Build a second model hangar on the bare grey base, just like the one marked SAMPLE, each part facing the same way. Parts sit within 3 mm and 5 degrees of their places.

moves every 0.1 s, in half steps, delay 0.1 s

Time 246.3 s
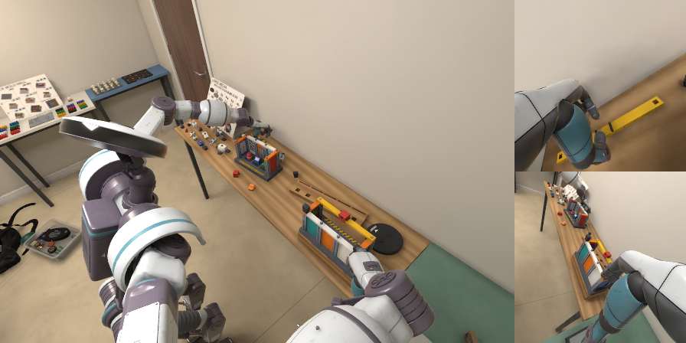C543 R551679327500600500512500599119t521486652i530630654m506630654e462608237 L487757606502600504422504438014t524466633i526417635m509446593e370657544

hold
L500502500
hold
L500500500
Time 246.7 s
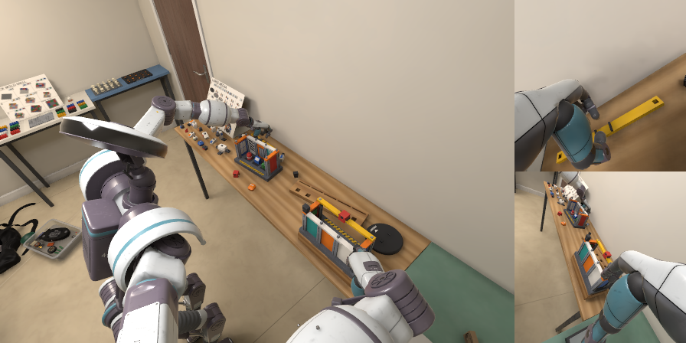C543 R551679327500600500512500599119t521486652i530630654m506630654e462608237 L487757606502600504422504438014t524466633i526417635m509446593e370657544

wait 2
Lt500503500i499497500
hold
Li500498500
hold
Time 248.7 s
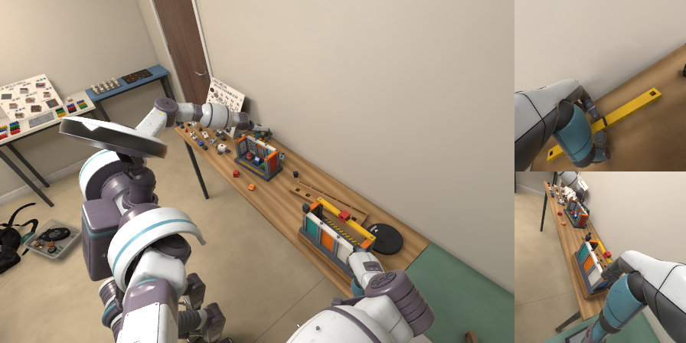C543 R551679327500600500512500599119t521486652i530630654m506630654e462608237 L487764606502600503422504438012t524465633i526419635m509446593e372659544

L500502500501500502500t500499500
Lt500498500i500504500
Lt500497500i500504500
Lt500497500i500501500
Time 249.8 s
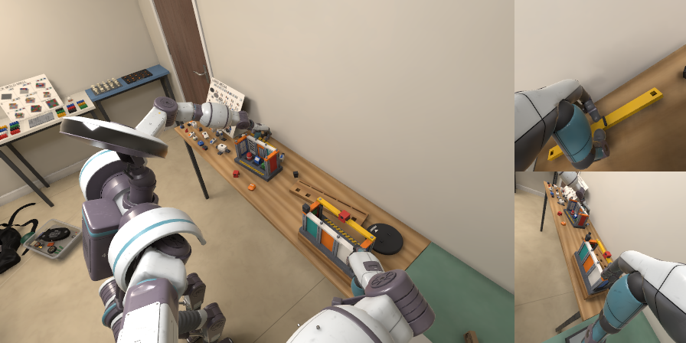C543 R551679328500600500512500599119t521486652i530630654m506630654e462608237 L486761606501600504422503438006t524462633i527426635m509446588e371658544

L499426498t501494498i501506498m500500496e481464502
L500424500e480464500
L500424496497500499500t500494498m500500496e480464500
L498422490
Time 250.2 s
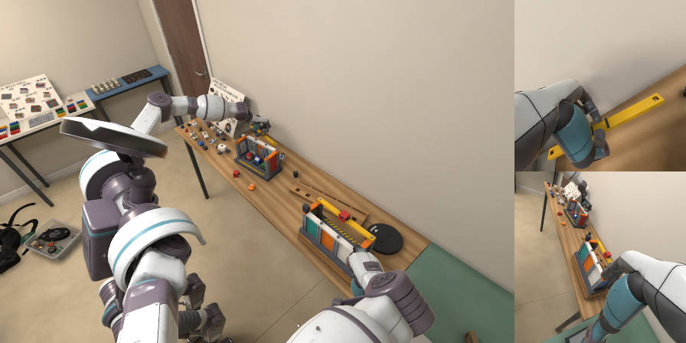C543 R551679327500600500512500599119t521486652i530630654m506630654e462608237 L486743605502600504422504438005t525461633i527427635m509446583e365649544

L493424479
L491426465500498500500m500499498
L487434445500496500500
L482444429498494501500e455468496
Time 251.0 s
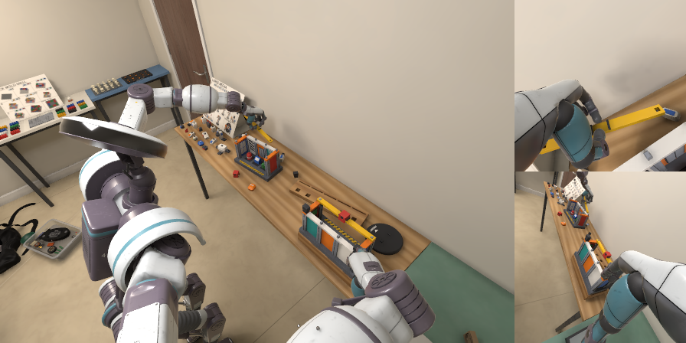C543 R551679327500600500512500599119t521486652i530630654m506630654e462608237 L480719581503600504426505433005t524461633i527427636m509445579e347639543

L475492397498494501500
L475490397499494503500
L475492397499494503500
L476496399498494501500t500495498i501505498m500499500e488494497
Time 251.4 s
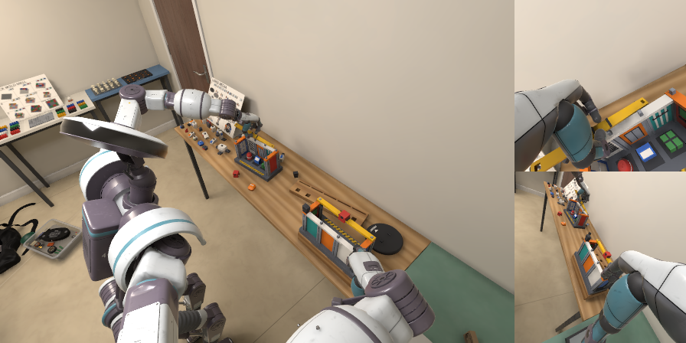C543 R551679327500600500512500599119t521486652i530630654m506630654e462609237 L475717559503600504429505430000t525457632i528430634m509445579e340639542

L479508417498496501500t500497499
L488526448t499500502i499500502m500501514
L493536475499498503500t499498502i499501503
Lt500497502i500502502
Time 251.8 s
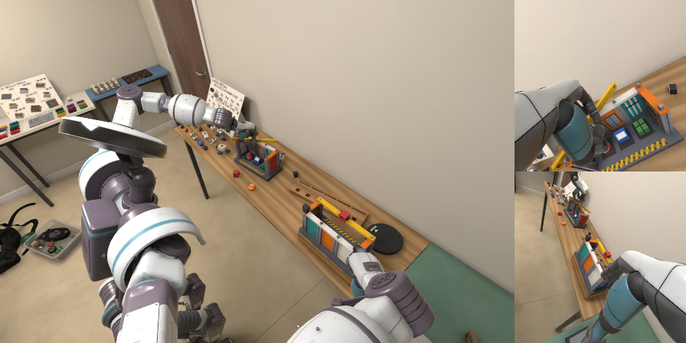C543 R551679327500600500512500599119t521486652i530630654m506630654e462608237 L471720544503600505431505428000t524455632i528433634m509446586e340640542

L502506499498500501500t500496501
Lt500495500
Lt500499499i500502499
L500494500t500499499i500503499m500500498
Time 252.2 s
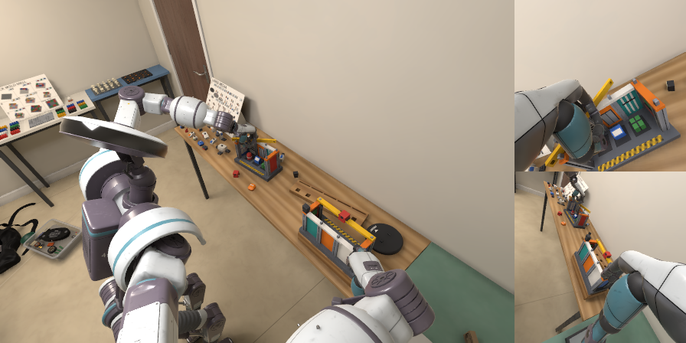C543 R551679327500600500512500599119t521486652i530630654m506630654e462608237 L471721544503600504432505427000t524451634i528434636m509446592e340640542

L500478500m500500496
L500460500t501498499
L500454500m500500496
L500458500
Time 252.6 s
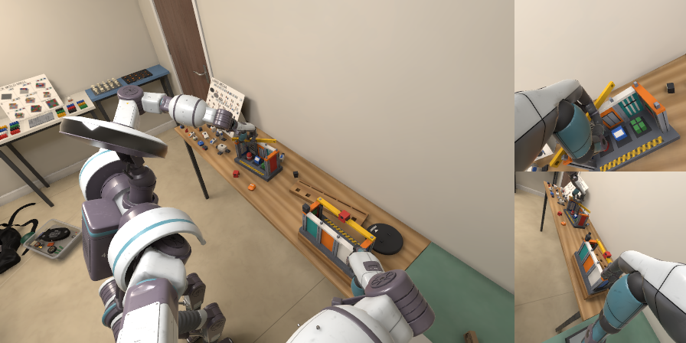C543 R551679327500600500512500599119t521486652i530630654m506630654e462608237 L471716544503600504432505427000t524452633i528435636m509446589e338638542

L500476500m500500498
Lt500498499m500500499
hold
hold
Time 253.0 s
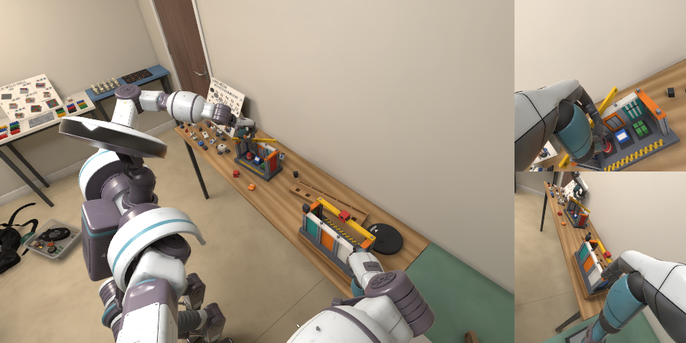C543 R551679327500600500512500599119t521486652i530630654m506630654e462608237 L471711544503600504432505427000t524452633i528435636m509445586e338637541

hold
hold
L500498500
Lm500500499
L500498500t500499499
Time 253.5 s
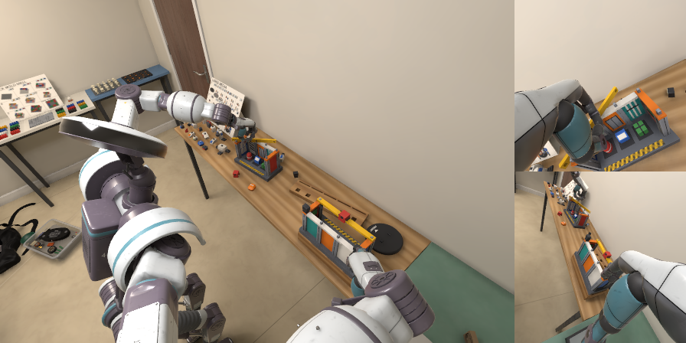C543 R551679327500600500512500599119t521486652i530630654m506630654e462608237 L471711544503600504432505427000t524452633i528435636m509445585e338637541

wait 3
Lt501500501i500498502
Lt501510511i497483514m500500502
Lt499532520i494458520m500500503
Lt499547518i495449514m499500506
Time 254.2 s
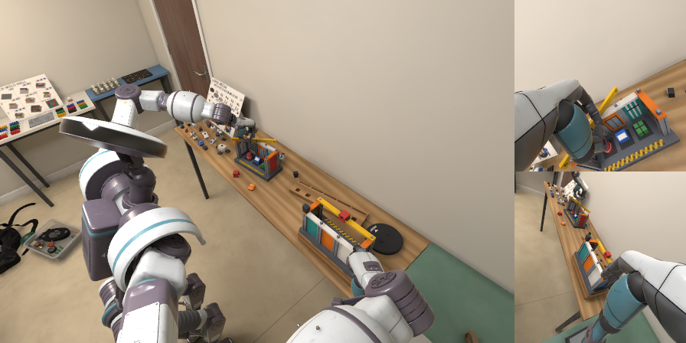C543 R551679327500600500512500599119t521486652i530630654m506630654e462608237 L471711544503600504432505427003t525458641i526424646m509446586e338637541

Lt497544508i497459502m499500506
Lt500530499
Lt499515497i500490498m500500502
Lt499507498i500495499
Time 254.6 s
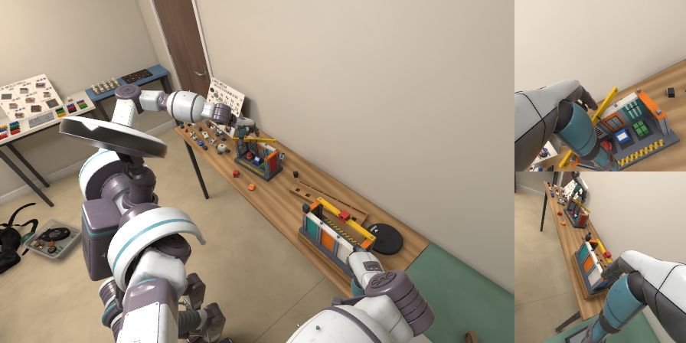C543 R551679327500600500512500599119t521486652i530630654m506630654e462608237 L471711544503600504432505427079t523509653i521375654m508446593e338637541

hold
Li500499500
Lt500496501
L499492503500498500500t500492501i500503501e497492499
L500480504500496500500t500489501i500507502e499486498
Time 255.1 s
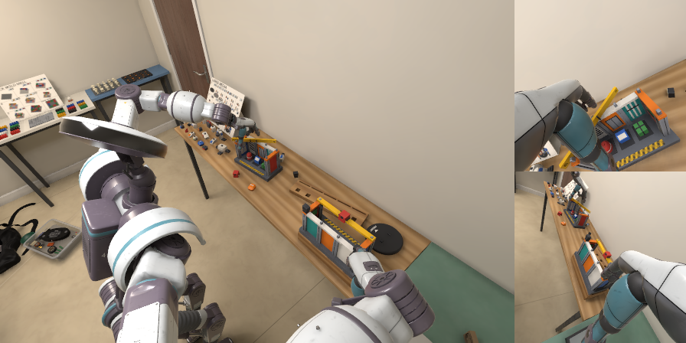C543 R551679327500600500512500599119t521486652i530630654m506630654e462608237 L471711544503600504432505427084t521513652i521371653m508446593e338637541

L498474510500490500500t500489500i500510501
L496480517500482500500t500490500i500510501
L495490528501474502500t500490500i500509500
L495500535501468502500t500490500i500509500
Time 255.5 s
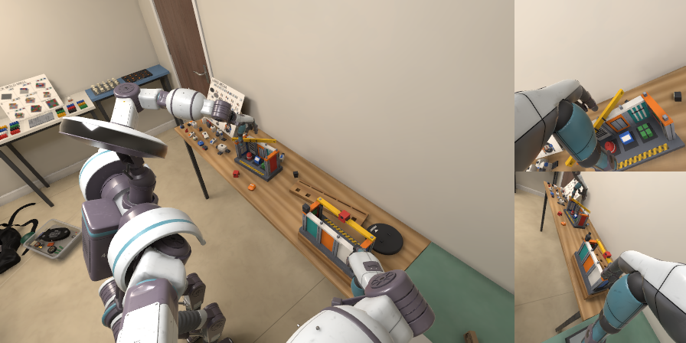C543 R551679327500600500512500599119t521486652i530630654m506630654e462608237 L470706547503600504439505421062t522497653i521383655m508446593e339635541

L495506535503466501500t500489500i500510500
L494506535503464501500t500489500i500510500e528492503
L494506535502466499500t500489500i500511500e525490502
L494508535502466499500t500491500i500511500
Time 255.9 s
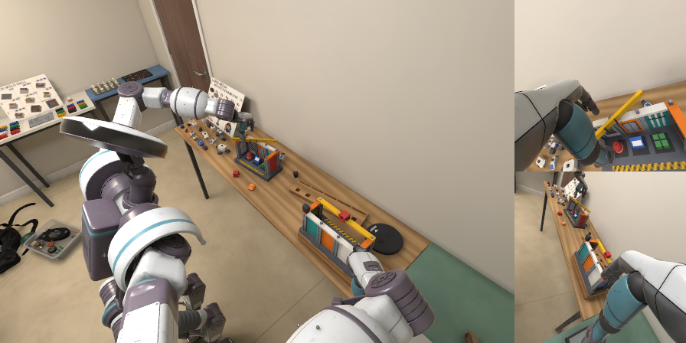C543 R551679327500600500512500599119t521486652i530630654m506630654e462608237 L469707555502600505461505408043t522484653i521396655m508446593e344634542

L493512534501468502500t499491500i500511500
L496514530501472502500t500492500i501511500
L497516523501478502500t500491500i501511500
L498520516501484502500t500491500i501511500
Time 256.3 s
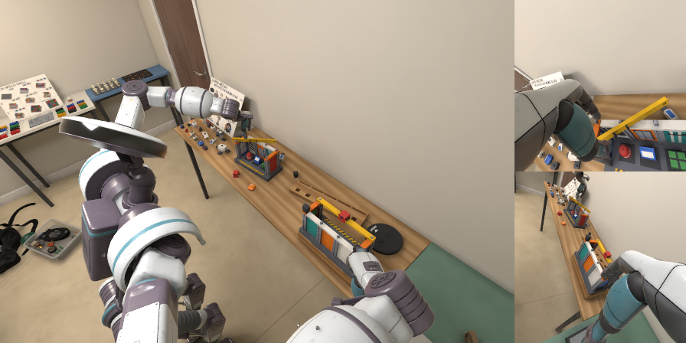C543 R551679327500600500512500599119t521486652i530630654m506630654e462608237 L468710561501600505483505402025t521473653i522410655m508446593e349634542

L500522509503490501500t500492500i500506500
L498522505t500497500i501506500
L499516503500498500500t500501500i500501500e504500500
Lt500498499i500505499m500500499
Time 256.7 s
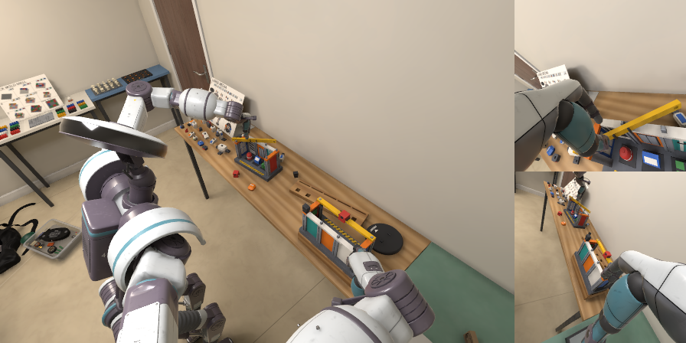C543 R551679327500600500512500599119t521486652i530630654m506630654e462608237 L467714563500600506489506401012t521465653i523419655m508446593e351635543

Lt500499500i500501500m501500500
Li500502500m501500500
Lt500496499i500504499m500500498
L500508500t500499500i500499500m499500500
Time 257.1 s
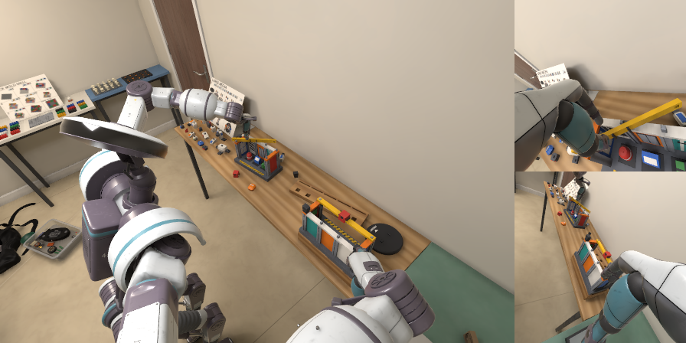C543 R551679327500600500512500599119t521486652i530630654m506630654e462608237 L467715563500600506489506401010t521464653i523422655m509446592e352635543

L500522500i500498500
L499532498
L499534498
L499526498
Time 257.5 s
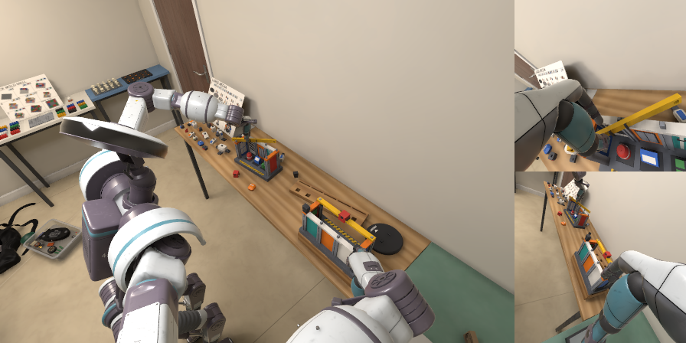C543 R551679327500600500512500599119t521486652i530630654m506630654e462608237 L467719563500600506489506401010t521464653i524421655m508446593e352637543

hold
hold
Li500499500
Lt500496500i500502500
Lt500495500i500504500
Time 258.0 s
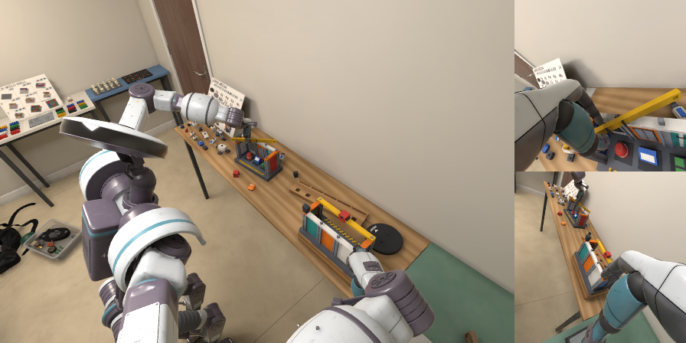C543 R551679327500600500512500599119t521486652i530630654m506630654e462608237 L467722563500600506489506401010t521464653i524420655m508446593e353638543

hold
Lt500496500i500504500
Lt500496500i501504500
Lt500496500i501504500
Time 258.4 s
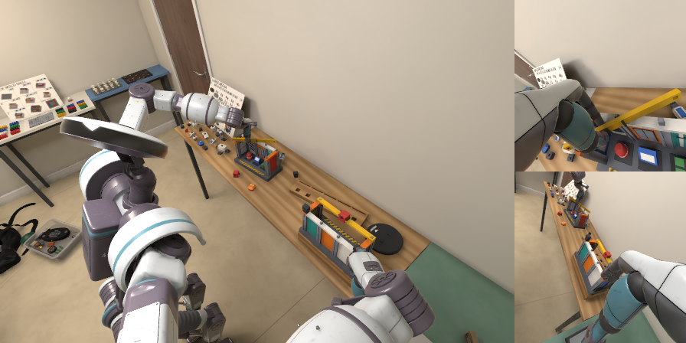C543 R551679327500600500512500599119t521486652i530630654m506630654e462608237 L467722563500600506489506401001t522457653i524426655m508446593e353638543

Lt500496500i501504500
Lt500496500i500504500
Lt500494498i500505498
Lt501484494i502515494m500500497
Lt503475489i505524489m500501496
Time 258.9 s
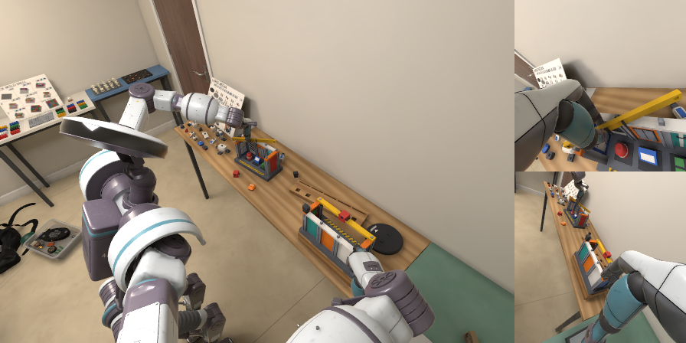C543 R551679327500600500512500599119t521486652i530630654m506630654e462608237 L467722563500600506489506401000t521455654i524428655m508446593e353638543

Lt503475489i505525489
L500486500t503475490i503526489m501500496e501486497
L500466500m501500496
L502458495500506500500t505476491m500500496
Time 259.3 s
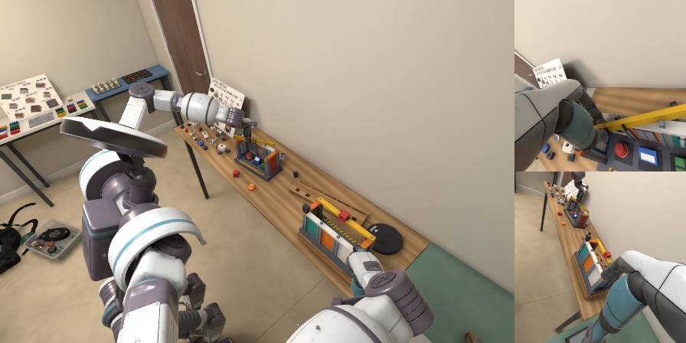C543 R551679327500600500512500599119t521486652i530630654m506630654e462609237 L467721563500600506489506401000t520452652i526429654m508446588e353637543

L501466487500516500500m500500496
L500482480500526500500
L500496476500534500500t506475490i505525489m500500496
L500504474500536500500
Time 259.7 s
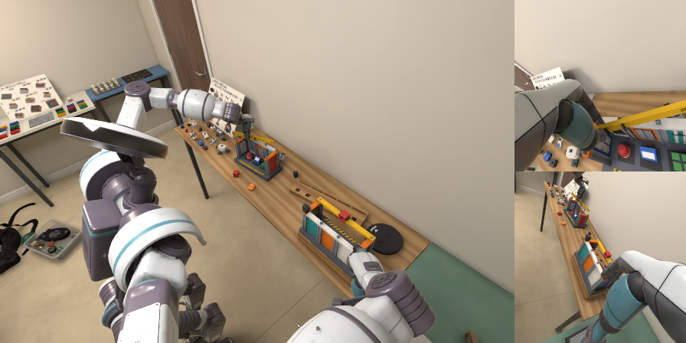C543 R551679327500600500512500599119t521486652i530630654m506630654e462609237 L468714561500600506479506403000t520453652i524430654m509446583e349636543

L500504474499536498500e465506495
L501504473499536498500m500499498e467500495
L501504473499536498500e467502495
L500506476498530501500e471512498
